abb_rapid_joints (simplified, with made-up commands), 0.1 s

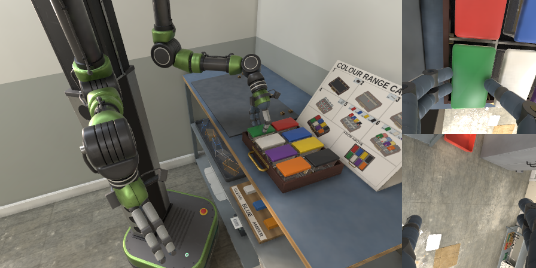R joints 47 -23 126 -2 -109 -13, 294 -427 174, 46 -31 -83, 69 -47 56, 126, tips 0 -75 146, 12 74 147, -12 74 147. L joints 3 -12 100 43 -64 113, 441 154 82, 8 -11 -99, 60 -79 13, 42, tips 0 29 145, 12 -30 146, -12 -29 146. Torso joints 816. Base. Camera 513 -628 643, -31 73 -60, 94 33 -9
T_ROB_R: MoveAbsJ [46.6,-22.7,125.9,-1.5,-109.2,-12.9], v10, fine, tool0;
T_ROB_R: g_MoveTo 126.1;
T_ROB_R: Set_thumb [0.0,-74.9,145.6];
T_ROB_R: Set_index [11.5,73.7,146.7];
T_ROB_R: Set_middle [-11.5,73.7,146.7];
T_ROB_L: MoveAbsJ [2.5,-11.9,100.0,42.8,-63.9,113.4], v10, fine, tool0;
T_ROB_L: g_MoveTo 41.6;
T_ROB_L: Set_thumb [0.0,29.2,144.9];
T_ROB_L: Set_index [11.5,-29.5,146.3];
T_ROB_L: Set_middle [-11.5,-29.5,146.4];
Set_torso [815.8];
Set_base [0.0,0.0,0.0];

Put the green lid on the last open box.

T_ROB_R: Set_index [11.5,73.6,146.8];
T_ROB_R: Set_middle [-11.5,73.6,146.8];
T_ROB_L: MoveAbsJ [2.4,-12.1,101.1,42.5,-64.5,114.2], v50, fine, tool0;
T_ROB_L: g_MoveTo 27.0;
T_ROB_L: Set_thumb [0.0,28.2,144.9];
T_ROB_L: Set_index [11.5,-29.0,146.3];
T_ROB_L: Set_middle [-11.5,-29.0,146.4];
